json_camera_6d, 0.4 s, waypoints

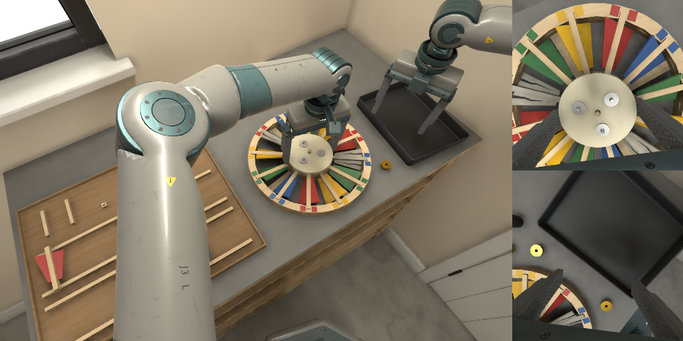R 364 -135 752, 3 51 86, 82 49 -31, 111. L 139 -50 769, 3 51 86, -95 28 -13, 120. Base. Camera 1549, -3 -51 -86
{"right": {"position": [0.364, -0.135, 0.752], "rotation": [0.577, -0.712, 0.401, 0.817, 0.485, -0.312], "gripper": 0.111}, "left": {"position": [0.139, -0.050, 0.769], "rotation": [0.306, 0.814, -0.494, -0.952, 0.278, -0.131], "gripper": 0.120}, "base": [0.000, 0.000, 0.000]}

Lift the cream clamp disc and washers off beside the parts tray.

{"right": {"position": [0.364, -0.135, 0.752], "rotation": [0.576, -0.712, 0.402, 0.817, 0.485, -0.313], "gripper": 0.111}, "left": {"position": [0.138, -0.072, 0.732], "rotation": [0.306, 0.814, -0.494, -0.952, 0.278, -0.130], "gripper": 0.110}, "base": [0.000, 0.000, 0.000]}
